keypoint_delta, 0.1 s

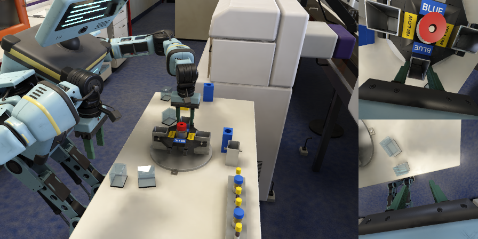R -240 530 708, 0 100 1, -19 1 -98, 55. L 32 634 1038, 0 100 -1, -98 0 18, 43. Base. Camera 727, 1 52 86, 100 -1 0

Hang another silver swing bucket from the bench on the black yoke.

R500500500 L500503500510500498490500502 B500500500
